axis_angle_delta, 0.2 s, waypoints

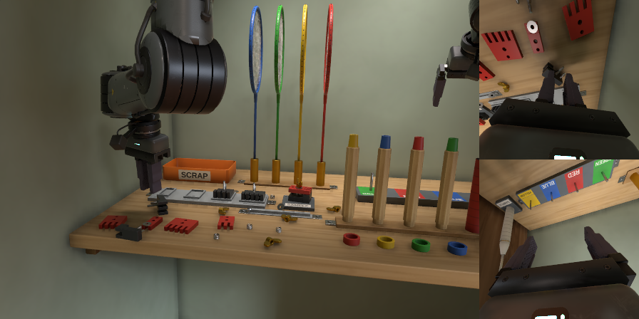R 460 -256 268, 57 -8 -82, 16 99 2, 94. L 311 430 69, 15 2 -99, 39 92 7, 21. Base. Camera -450 80 318, 96 18 -22, 19 -98 1

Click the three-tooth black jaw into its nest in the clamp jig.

right position: 0.0 0.0 0.0
left position: 0.0 1.0 0.2; rotation: 0.03 0.27 -0.96 20.2
base: 0.0 0.0 0.0
